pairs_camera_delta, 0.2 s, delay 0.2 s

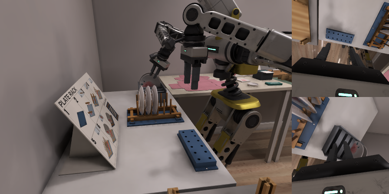R 46 -136 1064, -38 73 57, -72 -62 31, 20. L 152 -49 581, 2 94 35, -10 -35 93, 61. Base. Camera 447, -3 -94 -35

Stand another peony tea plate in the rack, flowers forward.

R: position x=-8 y=-30 z=+82 rotation rx=+0.3 ry=+23.4 rz=+7.8 grip=+3 | L: position x=+0 y=+0 z=+0 | base forward=+0 left=+0 turn_left=+0.0
